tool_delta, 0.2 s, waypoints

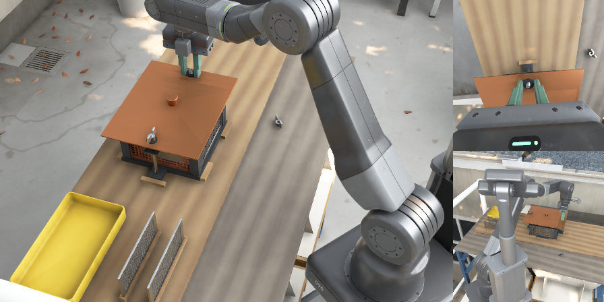R -94 898 1104, 0 100 0, 95 0 -32, 23. Camera 1894, -1 73 68, 100 1 0

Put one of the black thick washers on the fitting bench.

R500501480500500500477
